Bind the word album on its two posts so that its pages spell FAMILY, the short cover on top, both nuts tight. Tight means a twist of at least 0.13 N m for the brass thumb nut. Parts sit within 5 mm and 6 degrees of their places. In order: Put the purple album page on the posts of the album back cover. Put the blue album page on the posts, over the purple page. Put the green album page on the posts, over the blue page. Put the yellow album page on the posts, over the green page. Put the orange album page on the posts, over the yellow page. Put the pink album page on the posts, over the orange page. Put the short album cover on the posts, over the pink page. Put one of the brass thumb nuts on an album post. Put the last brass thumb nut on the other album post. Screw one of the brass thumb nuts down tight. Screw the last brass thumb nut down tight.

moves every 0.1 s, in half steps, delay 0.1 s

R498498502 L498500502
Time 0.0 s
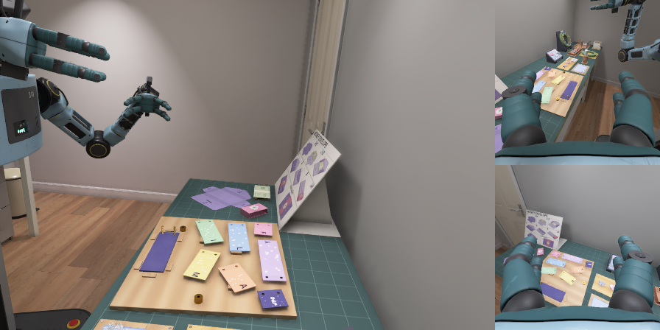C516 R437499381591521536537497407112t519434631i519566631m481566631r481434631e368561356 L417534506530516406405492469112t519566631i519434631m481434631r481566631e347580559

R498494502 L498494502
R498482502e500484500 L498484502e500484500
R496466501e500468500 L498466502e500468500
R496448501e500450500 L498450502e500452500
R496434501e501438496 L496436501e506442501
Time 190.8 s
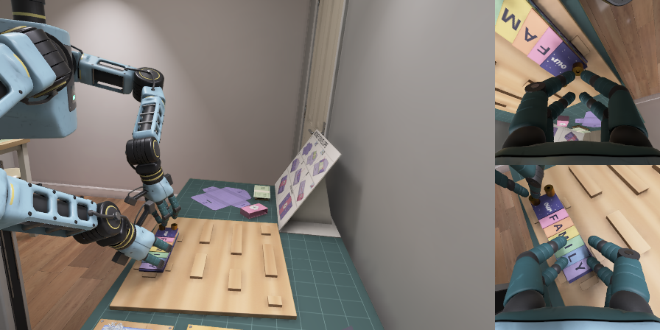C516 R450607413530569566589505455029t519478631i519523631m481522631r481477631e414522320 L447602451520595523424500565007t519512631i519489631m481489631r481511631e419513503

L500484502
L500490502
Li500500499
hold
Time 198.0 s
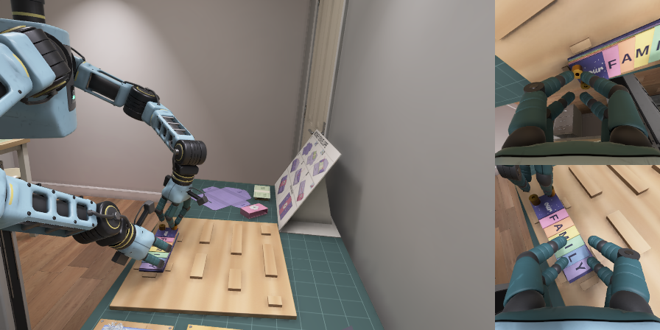C516 R450607413530569566589505455029t519478631i519523631m481523631r481477631e414522320 L450603450474595515449500414008t518512631i519488631m481488631r481511631e415527496

Rm500503501 L514506511502658502500
L515506507502658500500e506480511
L515506505502656500500i500505499e505478522
L516506501502656500500
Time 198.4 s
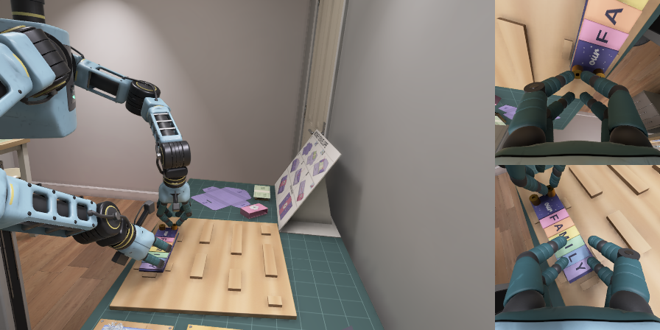C516 R450607413529569566589505455029t519478631i519523631m481523631r481478631e414522320 L452603452492595529404500473007t518512631i519488631m481488631r481511631e417523495

L515506499502650500500i500504500
L511506498502622500500
L508508500502588500500
Rr500499500 L504508501502552502500
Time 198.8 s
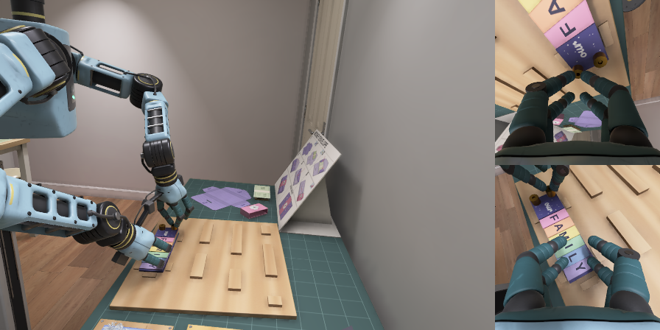C516 R450607413529569566589505455029t519478631i519523631m481523631r481478631e414522320 L455603451518595525418501558006t519512631i519489631m481488631r481511631e418518500

hold
Rm500502501 Li500502499
hold
hold
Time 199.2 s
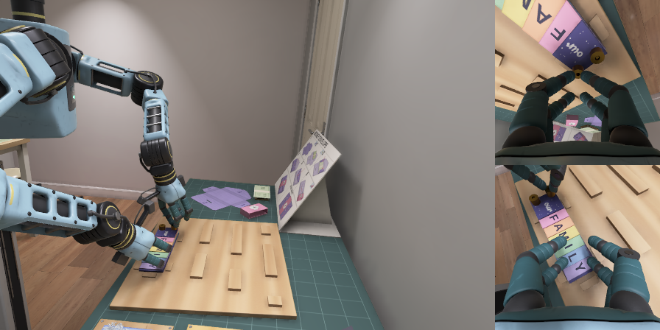C516 R450607413530569566589505455029t519478631i519523631m481523631r481477631e414522320 L456603451521595522428500570006t519512631i519489631m481488631r481511631e418516502

L499498504500496498500
L499490504500490498500
L499488506500468498500
Rm500503501 L495490505500442500500
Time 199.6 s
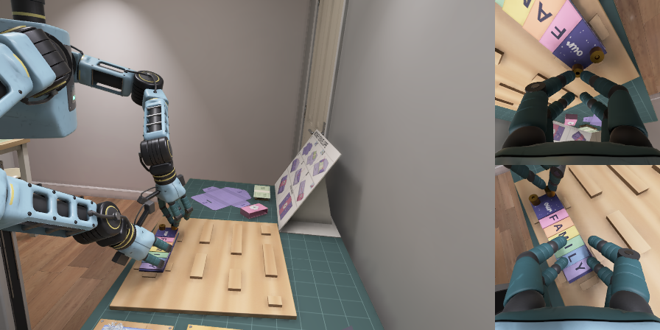C516 R451607413530569566589505455029t519478631i519523631m481522631r481477631e414522320 L456602451521595522426500568005t519511631i519490631m481488631r481511631e418516502

L490496506500406500500t500501500i500499500
L487498505500378500500i500498500
Rr500500501 L485500503500360500500
L484500500500352500500
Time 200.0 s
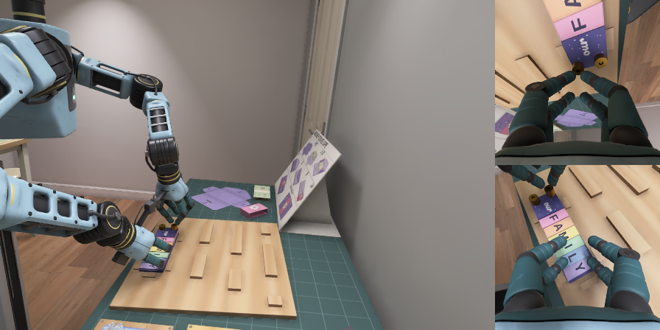C516 R450607413530569566589505455029t519478631i519523631m481522631r481477631e414522320 L454601452507595530402500522006t519512631i519489631m481488631r481511631e418518499

L482500496500350500500
L483500494502350500500
L485500493502350500500
L488500491500350500500
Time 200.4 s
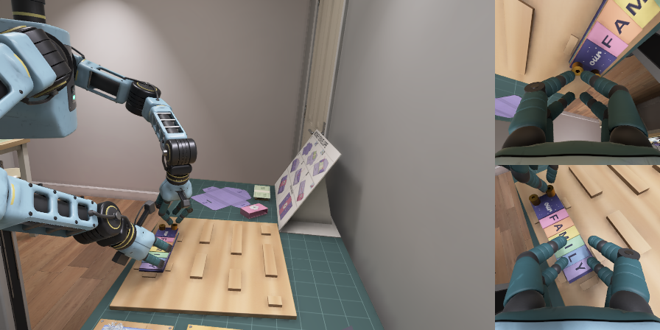C516 R450607413529569566589505455029t519478631i519523631m481523631r481477631e414522320 L451601451482595525419500441007t519512631i519489631m481488631r481511631e417523495

Rm500503502 L490500488500348500500e483532529
L495502487500348500500
L497502485500348500500
Rr500501500 L501500486500350500500
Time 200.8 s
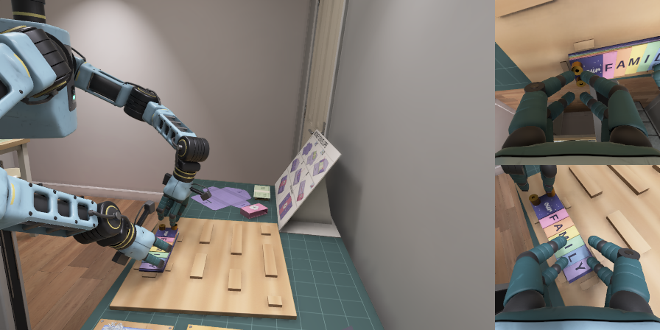C516 R450607413529569566589505455029t519478631i519523631m481522631r481477631e414522320 L449601448470595503491500400007t519512631i519489631m481488631r481511631e415528499

L505500487500350500500
L509500488500348500500
L510500490500348502500
L512500490498348502500
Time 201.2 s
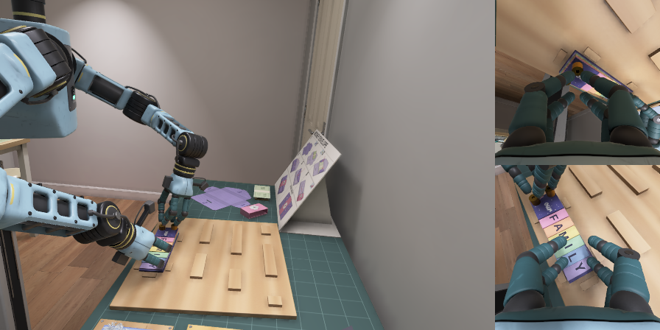C516 R450607413530569566589505455029t519478631i519523631m481522631r481477631e414522320 L450601446478595480569500427007t519512631i519489631m481488631r481511631e410533508

L513500495498348500500e456532552
L515500499498348500500
Rm500503501 L514500501498348500500
L515500505498348500500
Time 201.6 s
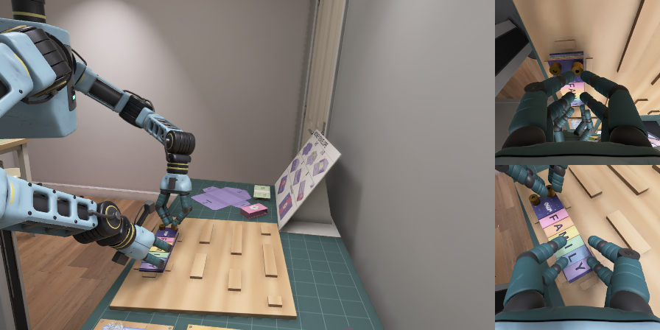C516 R450607413530569566589505455029t519478631i519523631m481523631r481477631e414522320 L453601445501595470600500504007t519512631i519489631m481488631r481511631e404537517

L515498507498348500500
Rm500503501 L512498509498348500500
L510500512498348500500
L507500514500348500500
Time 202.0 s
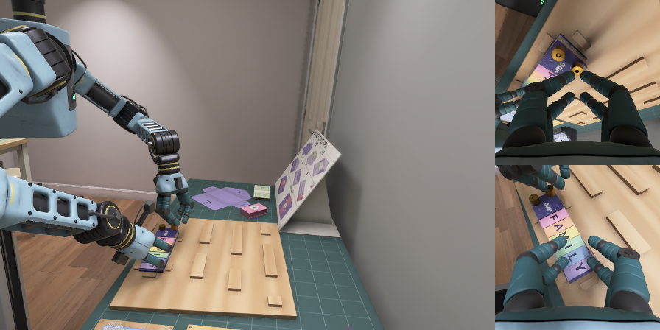C516 R450607413530569566589505455029t519478631i519523631m481523631r481477631e414522320 L456601446524595481564500577007t519512631i519489631m481488631r481511631e398543518

L505500515500348500500
L500500516500354500500
L499502514500380498500
L498506510502412498500
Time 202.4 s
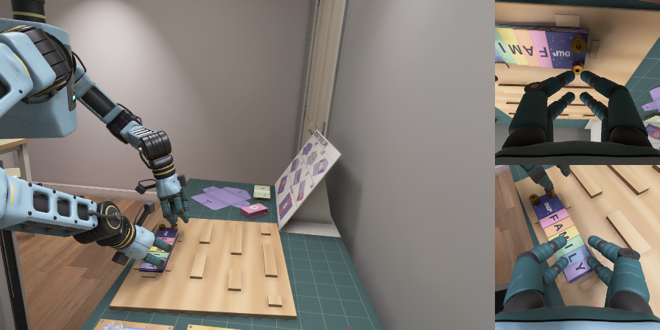C516 R450607413530569566589505455029t519478631i519523631m481523631r481478631e414522320 L457601449530595504486501599007t519512631i519489631m481488631r481511631e396550510

L497512505502450500500
L498518502502480500500
L498516498500518500500
L501510496500554500500
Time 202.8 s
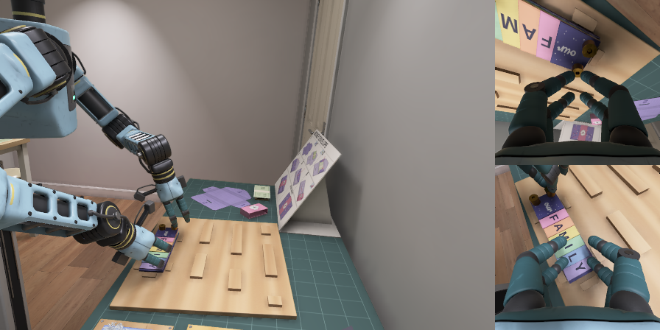C516 R450607413529569566589505455029t519478631i519523631m481523631r481477631e414522320 L457603450528595513458500591007t519512631i519489631m481488631r481511631e395553503

L502508492500594500500i500499501
L501508488500624500500
L499508487500644500500
L495506487500654500500
